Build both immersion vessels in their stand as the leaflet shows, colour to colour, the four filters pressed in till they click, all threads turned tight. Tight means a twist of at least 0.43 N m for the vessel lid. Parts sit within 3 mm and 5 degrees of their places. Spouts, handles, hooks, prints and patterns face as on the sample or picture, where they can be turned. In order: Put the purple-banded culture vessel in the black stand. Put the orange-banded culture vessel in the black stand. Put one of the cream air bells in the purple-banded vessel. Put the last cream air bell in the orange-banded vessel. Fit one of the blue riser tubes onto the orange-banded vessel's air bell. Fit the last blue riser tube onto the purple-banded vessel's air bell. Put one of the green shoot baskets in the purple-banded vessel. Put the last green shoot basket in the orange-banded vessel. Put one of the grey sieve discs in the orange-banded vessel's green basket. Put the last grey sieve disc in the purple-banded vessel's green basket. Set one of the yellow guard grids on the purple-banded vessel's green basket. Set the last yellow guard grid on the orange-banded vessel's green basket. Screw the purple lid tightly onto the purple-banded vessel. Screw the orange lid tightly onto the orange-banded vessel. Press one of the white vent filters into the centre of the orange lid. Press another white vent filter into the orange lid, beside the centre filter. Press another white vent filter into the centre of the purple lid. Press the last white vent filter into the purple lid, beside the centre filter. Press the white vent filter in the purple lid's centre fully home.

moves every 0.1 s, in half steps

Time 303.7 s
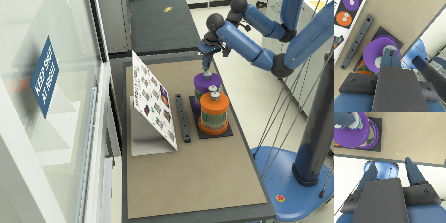C540 R554706600469594489464499593069e636695622 L533707573488597520586500552005e606684532

L501512502
L501512502
L500510500
L500506500
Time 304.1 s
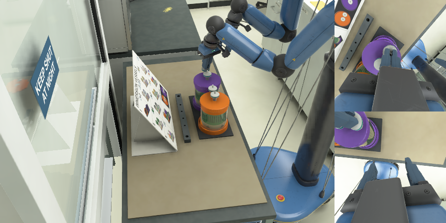C540 R554706600469594489464499593069e636695622 L533709574488597520586500551005e606685532

L500508500
L500514500
L500522500
L498528501
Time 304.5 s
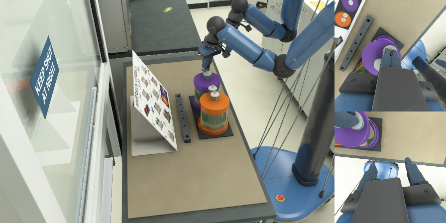C540 R554706600469594489464499593069e636695622 L533709574487597521586501552005e607685532

L498534501
L498540501
hold
hold
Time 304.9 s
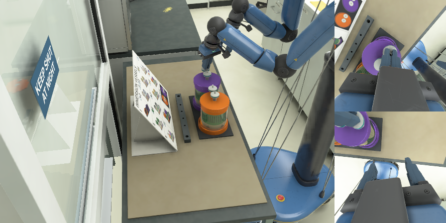C540 R555706600469594489464499593069e637695622 L533709574486597521586501552005e607685532

L499530498
L500522497
L500516497
L502510499
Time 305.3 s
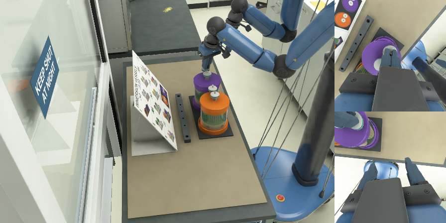C540 R554706600469594489464499593069e636695622 L533709574487597521586501551005e607685532

L502508499
hold
hold
L500508500499500498515
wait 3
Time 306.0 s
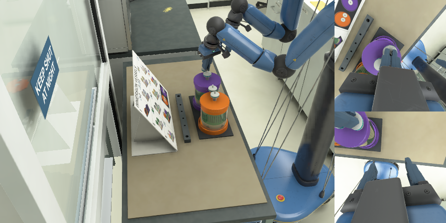C540 R554706600469594489464499593069e636695622 L533709574487597521586500551005e607685532

hold
hold
L503502500
L503490500
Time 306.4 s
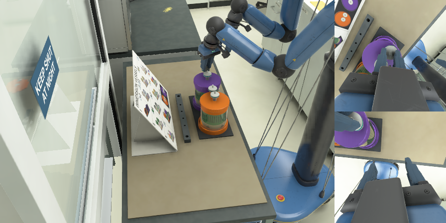C540 R554706600469594489464499593069e636695622 L533709574487597520586500551020e607685532

L500476500
L499466498502500503500
L507466487503500508500
L521466468506500511500
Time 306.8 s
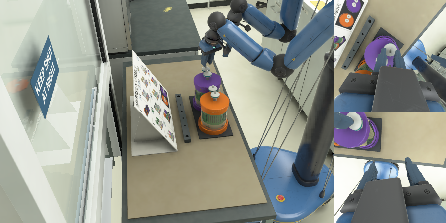C540 R554706600469594489464499593069e636695622 L534703573485596522586502551020e606685531

L541478455506500511540
L563496450505500509540
L580512462505500506540
L592522483504500505540
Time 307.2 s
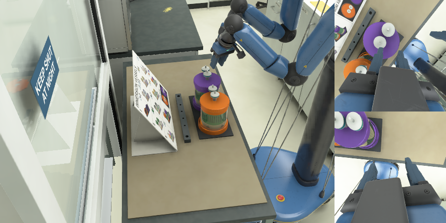C540 R554706600469594489464499593069e636695622 L546701563478594526585506552042e620691524

L592524500502500503528
L587520510501500502500
L568512512501500502500
L546506507
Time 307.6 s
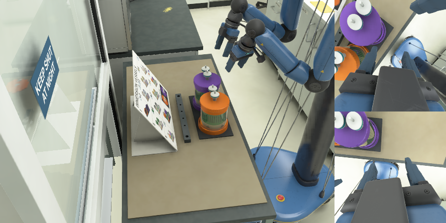C540 R554706600469594489464499593069e636695622 L565705564476593527585507552069e638695518

L526504500
hold
hold
hold
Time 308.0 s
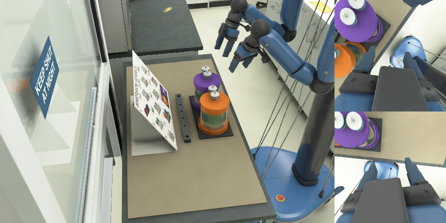C540 R554706600469594489464499593069e636695622 L568706564476593527585507552070e641695516

hold
hold
hold
L489498499500496500500
L476496499502492499500
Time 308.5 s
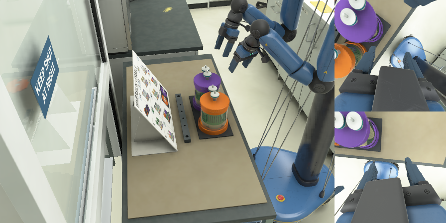C540 R554706600469594489464499593069e636695622 L567706564476593527585507553070e640695517

L464492500502482496500
L454490501501472494460
L452488500499468493460
L452486500501466494460
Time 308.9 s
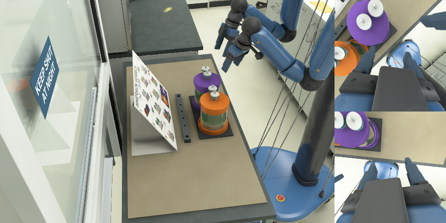C540 R554706600469594489464499593069e636695622 L558704564475594523573503568070e632694521

L450486499502466496500
L450486499500464497462
L452486497499464496500
L453488499499466496500
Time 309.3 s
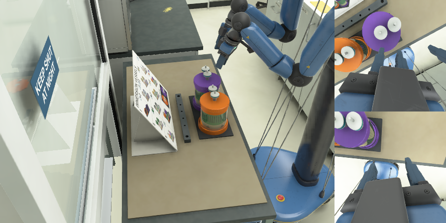C540 R554706600469594489464499593069e636695622 L547701564473595516552500585030e621691526

L453492499500466497500
L456494499500466497500
L462500500501466494500
L469506499499468493500
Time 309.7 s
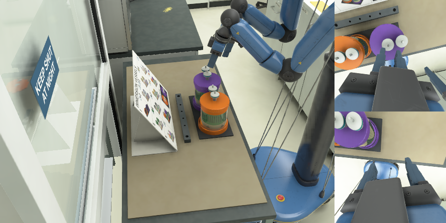C540 R554706600469594489464499593069e636695622 L537700564473596509528499596025e613688530

L480512498497476492500
L493512498496486495500
L499508498498494497500
L500502500
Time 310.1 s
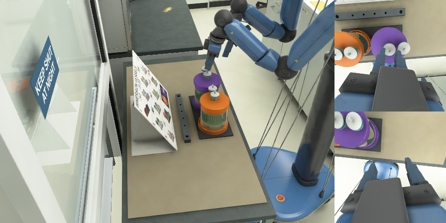C540 R554706600469594489464499593069e636695622 L534702563477597504516500599025e610687531

hold
hold
L502508499
L502518499
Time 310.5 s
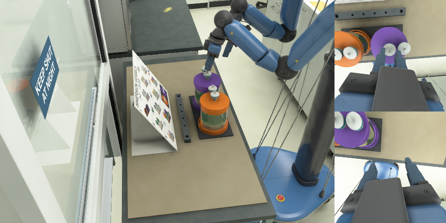C540 R554706600469594489464499593069e636695622 L534703563477597504516500599025e610687531

L499522498
L500522500
L502518499
L500512500
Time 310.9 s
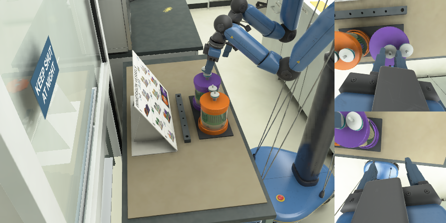C540 R554706600469594489464499593069e636695622 L534708563477597504516500599025e612688530

L500508500
L500506500
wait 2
L500498500500500500475
hold
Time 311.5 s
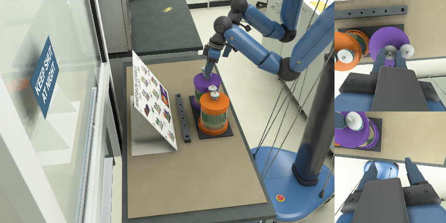C540 R554706600469594489464499593069e636695622 L534709563477597504516500599025e612688530

hold
hold
hold
hold
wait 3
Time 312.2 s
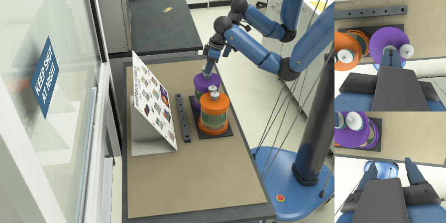C540 R554706600469594489464499593069e636695622 L534709563477597504516500599006e612688530

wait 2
L501496502
L500494500
L500492497
hold
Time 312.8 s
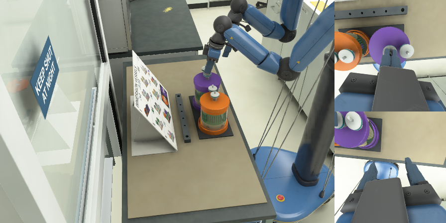C540 R554706600469594489464499593069e636695622 L534708563477597503516500599005e612688530

L502496499
L502498499
L502500499
L500502500
hold
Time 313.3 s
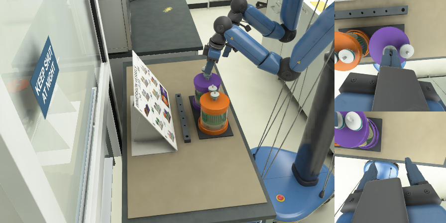C540 R554706600469594489464499593069e636695622 L534709563477597503516500599005e612688530

L500502500
hold
hold
L498502501500500500515
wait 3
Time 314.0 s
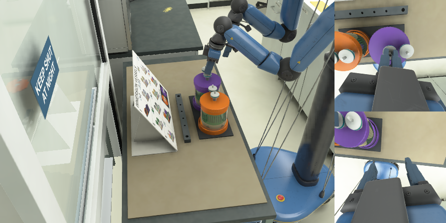C540 R554706600469594489464499593069e636695622 L534709563477597504516500599016e612688530

hold
hold
L503496500
L503486500
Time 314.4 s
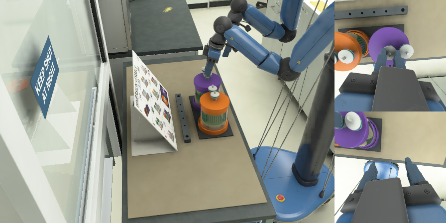C540 R554706600469594489464499593069e636695622 L534709563477597504516500599020e612688530

L503476498
L512470496502500503500
L527470492503500508540
L554484485503500508540
